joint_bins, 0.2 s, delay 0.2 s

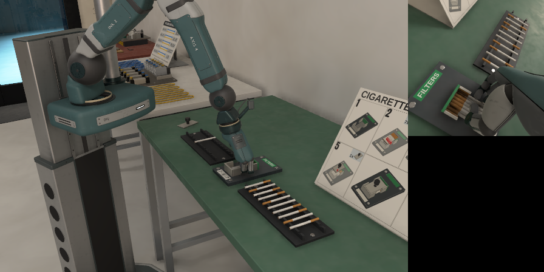R joints -23 42 117 9 59, 475 220 31, -31 43 -85, 76 -42 -49, 4, tips 17 33 106, 18 60 108, 7 44 70. Torso joints 744. Base. Camera 1107 -672 590, -61 69 -38, 76 64 -6

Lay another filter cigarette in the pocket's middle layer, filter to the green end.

132 126 125 131 125 10 128 128 128 128 128 128 128 128 129 128 128 128 128
